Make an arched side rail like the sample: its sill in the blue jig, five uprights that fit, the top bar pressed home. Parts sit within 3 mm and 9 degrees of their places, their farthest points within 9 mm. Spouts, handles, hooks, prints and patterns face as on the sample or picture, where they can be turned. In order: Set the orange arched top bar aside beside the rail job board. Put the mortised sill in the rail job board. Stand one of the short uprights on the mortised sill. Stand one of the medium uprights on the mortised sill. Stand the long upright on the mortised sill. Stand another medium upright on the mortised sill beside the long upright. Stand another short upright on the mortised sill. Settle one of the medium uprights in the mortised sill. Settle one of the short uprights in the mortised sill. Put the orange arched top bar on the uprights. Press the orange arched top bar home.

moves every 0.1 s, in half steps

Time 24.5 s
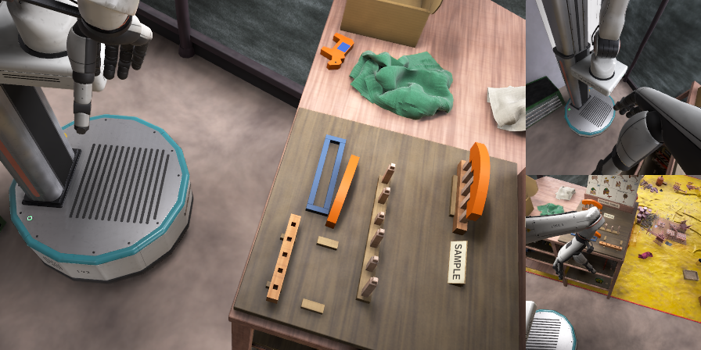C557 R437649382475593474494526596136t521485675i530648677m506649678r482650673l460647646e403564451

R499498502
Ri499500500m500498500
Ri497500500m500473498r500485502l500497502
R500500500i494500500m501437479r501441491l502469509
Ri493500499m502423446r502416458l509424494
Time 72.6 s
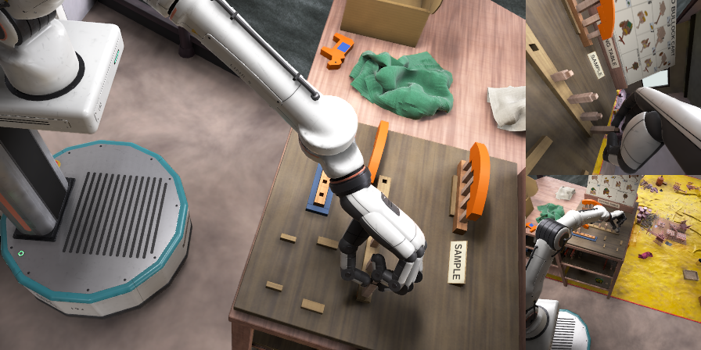C557 R558688311487578439595493471001t524549655i526582657m509561605r486557594l470555584e451595404

Rt500499500i499500500
R497496501t500501499i500498499m500501499r500500499
R497488501t501504498i501495497m500500496r500500496l501501497
R499474502t501507497i501493496m500500495l501501496
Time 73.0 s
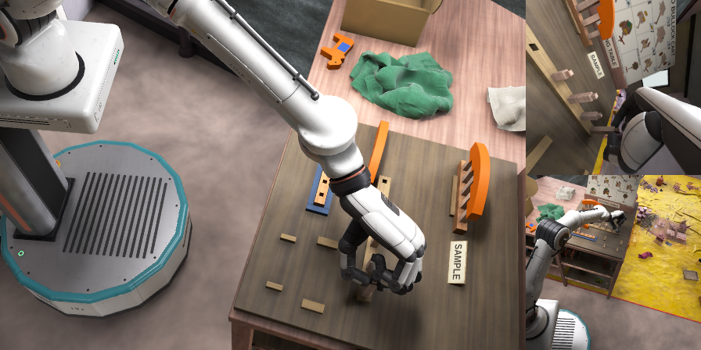C557 R558688311487578439595493471001t524549654i526581657m509562604r486557593l470555584e451594404

R497454507m500500495r500500496
R495440519t501508497i501493497m500500495r500500496l501501496
R489444545m500500496r500500496
R486456572t501507498m500500496r499501496l501501497
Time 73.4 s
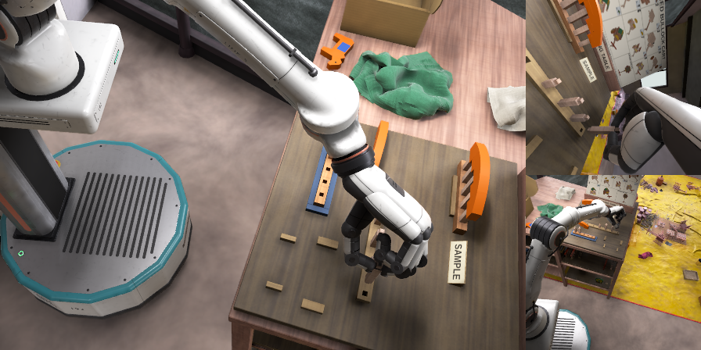C557 R557677316488578439595492471000t524550654i526579656m509562597r486557587l470557578e447589408

R481476594498502499500m500500496r499501496l500501497
R479492605m500500496r500501496l500501497
R479502612500502500500m500500496r500501496l500501497
R477502611
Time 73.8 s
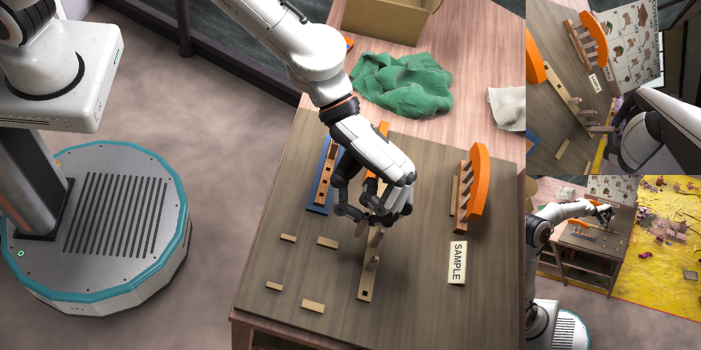C557 R553674337488578438595491470000t524550654i526579656m509562592r486558582l470558575e441580418

R477504611m500501497r499502498l500501498
R477504611502502501500
R477508611
R479510605m500501499r500502498l500500499
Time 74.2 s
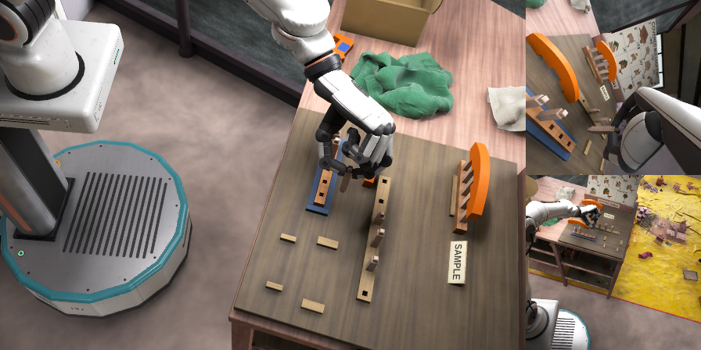C557 R549675361489578439595490470000t524550654i526579656m509563589r486560580l469559573e435574428

R481520589502502501500
R485528567
R489532539
R496526516
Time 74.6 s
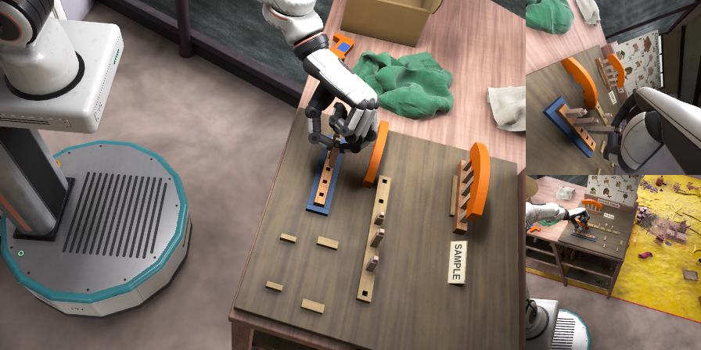C557 R547680376489578439595490469000t524550654i526579656m509564589r486561579l469559572e435573433

hold
R498504499
hold
hold
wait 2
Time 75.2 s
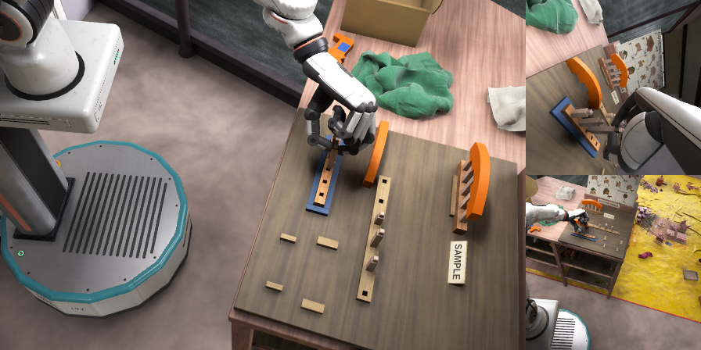C557 R547682377488579439595491469000t524550654i526579656m509564589r486561579l469559572e436574433

R497498497
hold
hold
hold
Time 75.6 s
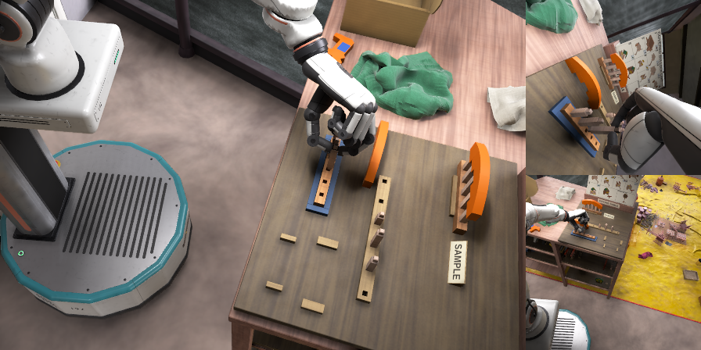C557 R547682376488579439595491469000t524550654i526579656m509564589r486561579l469559572e436574433

R497500501499502502500
R497502503499504504500
R497506501
R497508501
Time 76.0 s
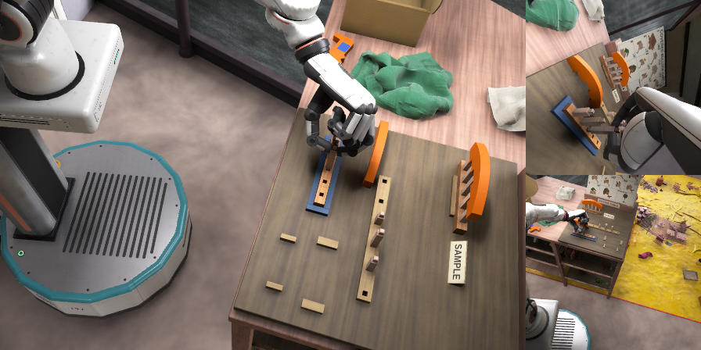C557 R546683377486578439594492467000t524550654i526579656m509564589r486561579l469559572e437575433

R498506499
R500504500
R498504499
hold
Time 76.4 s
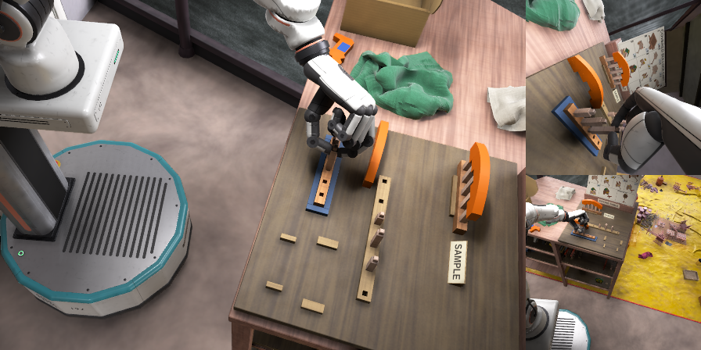C557 R546684377486578439594492468000t524550654i526579656m509564589r486561579l469559572e438575433

hold
hold
R496510500500502500500t502510496i502490495m500500501r500500501l501500501
R496516500500504500500t502514494i503487493
R496522499498506499500
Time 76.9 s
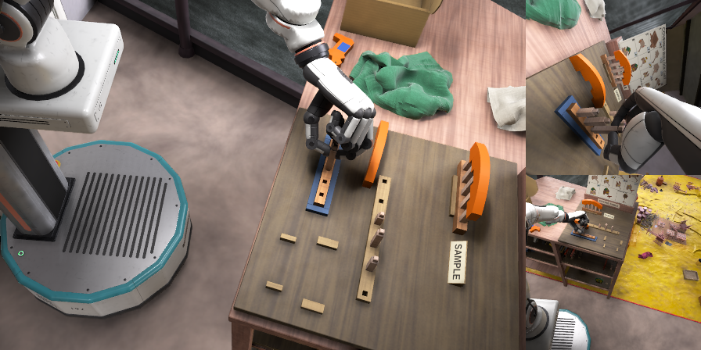C557 R546686377485578440594492466000t524551654i527579656m509564589r486561580l469559573e439576433

R498518499498506499500t502514494i502486493r499500499
R496522500500504500500
R494522498500504500500
hold
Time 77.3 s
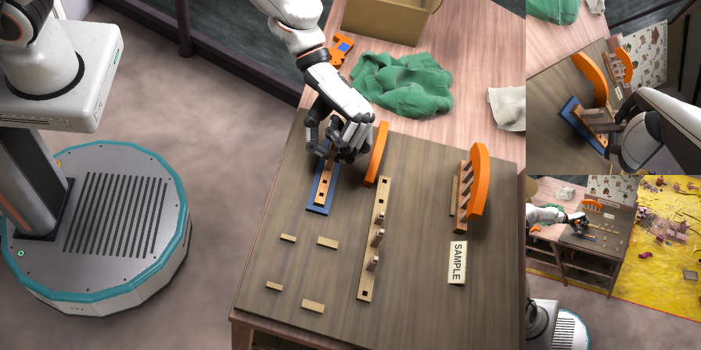C557 R546689377483578440592491463000t523551654i526579656m509564589r485561580l469559573e441578433

R494510500
hold
hold
hold
R494510498t504516493i503484491
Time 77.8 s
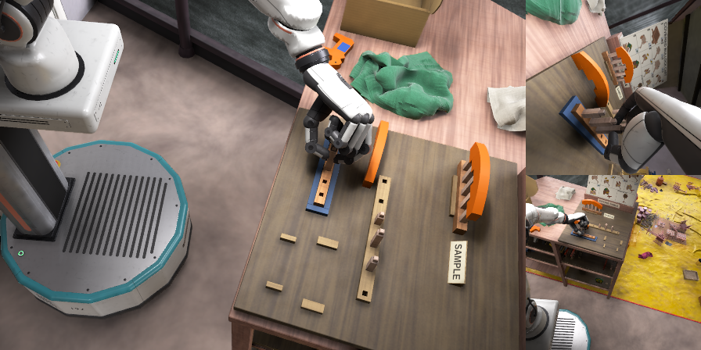C557 R546689377483578440592491462000t523551654i526579656m509564589r485561580l469559573e442578433

R495516496500500500500t504518492i503483490l500500499
R493522495503500499500
R490528494i502483490
R487534495500498500500i493485490m500500501l501500500
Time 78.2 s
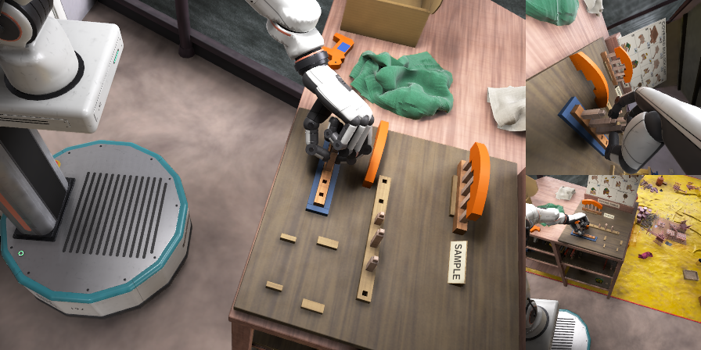C557 R546690377485579441592489462000t521552654i531578656m509565587r485561579l468559572e442578433

R487536495499498502500
R490532494i502483490
hold
hold
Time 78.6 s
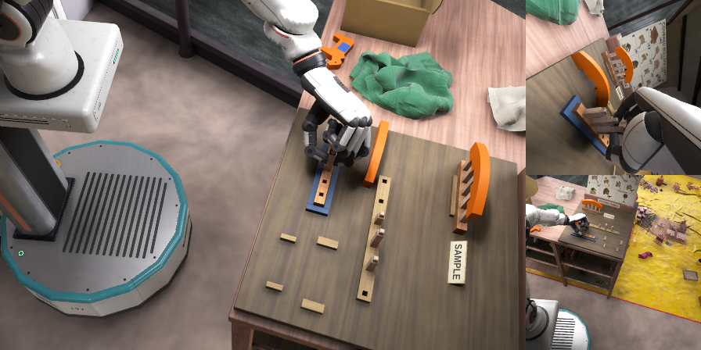C557 R546691376486579441592489463000t520551654i528578656m509566586r485561579l468559572e442578432

R494514498499500502500t503509496i500491495m500499502
R497500501500500500500t499500500i499499500m500500501l500500501
R498496499t500499500i499501500l500500501
R496492499t501499500i500502500l501500500
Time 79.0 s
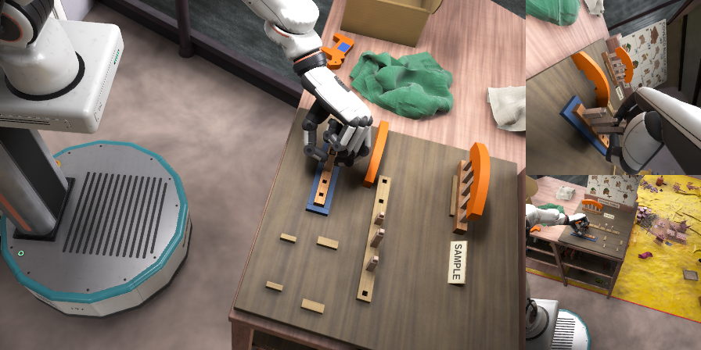C557 R546690376485579441592489463002t520549654i527580657m509566587r485561579l468559572e441578432

R496484499t501499499i500502499l501500500
R498476499t500498499i499503499m500500501r500500501
R498474499t502491500i498510499m500498507r501497504l501497504
R498474499t503492500i498509500m500497510r500497509l501498504
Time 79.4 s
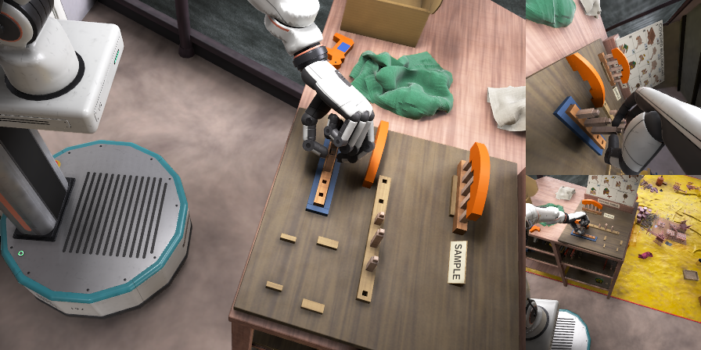C557 R546686376486579441592489463010t521544654i525587656m509564592r486559582l469557574e439576433

R501468498t503495501m500499508r500499506l501498507
R502464494t502500501m500500508r500499504
R509470478m500499507r500500503l501500503
R518480458500498500500l501500502
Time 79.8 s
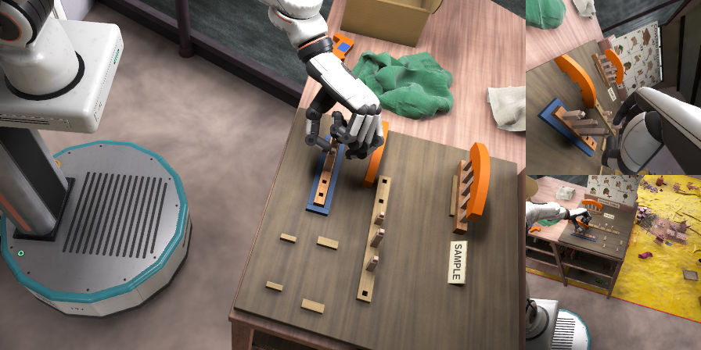C557 R548680373486579441592489463013t524542655i525591656m509562602r486558589l469557580e437575432

R529492434499496502500m500499504r500500503l500500502
R538500418501496503500r500500503l500500502
R541504409502496501500r500500503l500500502
R544504408500494500500r500500503l501500502
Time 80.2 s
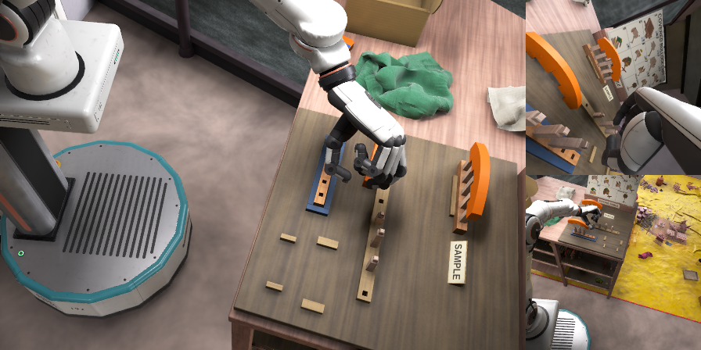C557 R555680358485579441593492465013t524542655i525591656m509562605r486558592l469556582e443580425

R541504409r500499502
R539506414498496499500l501499501
R533508429499494497500
R524508447l500499501
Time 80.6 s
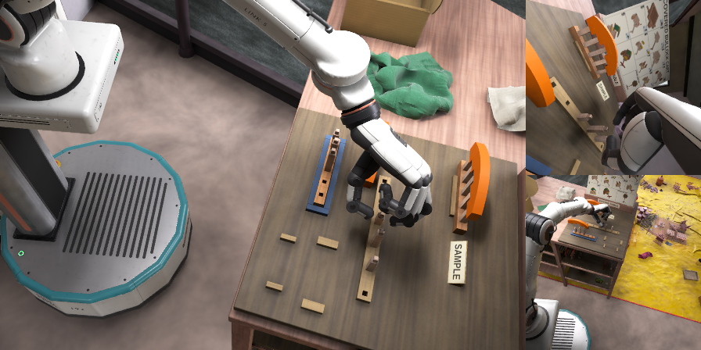C557 R564682338486579441595493469013t524542655i525591656m509562605r486557594l470555584e450588417

R513508471499498497500
R504508489
R501506498498498499500
hold
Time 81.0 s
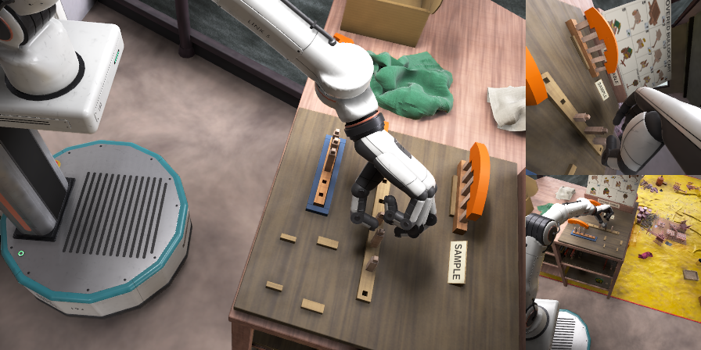C557 R565684335487579440595493469013t524542655i525591656m509562605r486557594l469555585e452591415

hold
hold
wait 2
R499498504
hold
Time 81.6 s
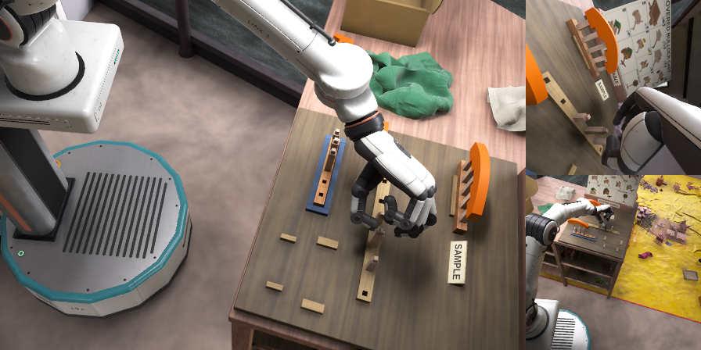C557 R565684335487579440595492470013t524542655i525591656m509562605r486557594l469555585e452591415

hold
hold
R498504499
R498512499
